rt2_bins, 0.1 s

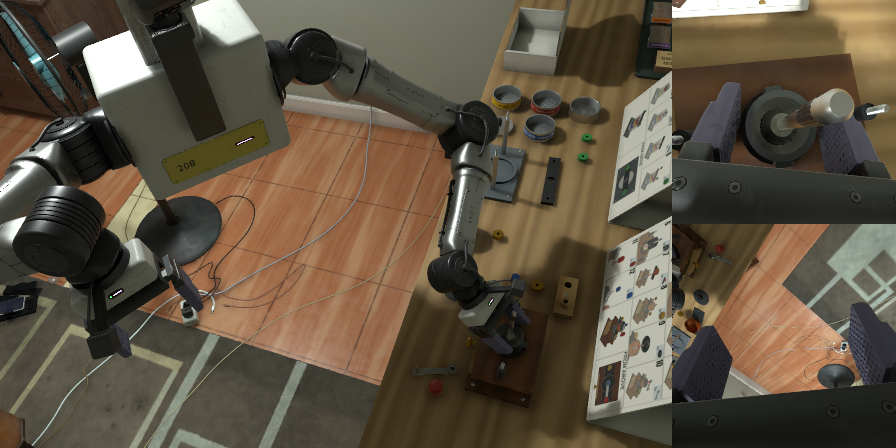R 522 -168 587, 18 19 -96, 4 -98 -18, 94. L 572 369 122, 68 36 -64, 46 -89 0, 63. Camera 981 -41 1202, -60 17 -78, 42 90 -14

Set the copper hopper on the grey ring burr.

0 128 128 128 128 128 128 0 120 125 134 128 128 128 83
